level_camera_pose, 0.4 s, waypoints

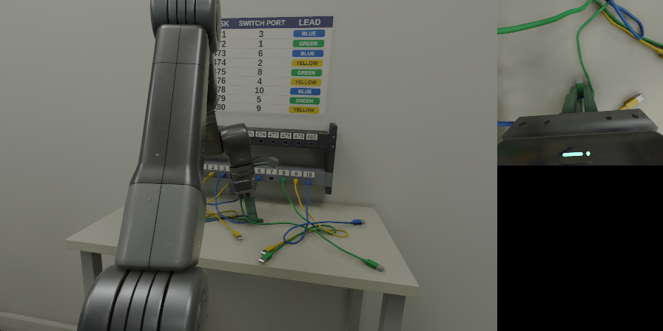R 21 326 801, 24 97 -2, -11 0 -99, 12. Base. Camera 1144, 1 22 98, 100 -3 0
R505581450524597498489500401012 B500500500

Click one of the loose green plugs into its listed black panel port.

R503562449524597500497500400000
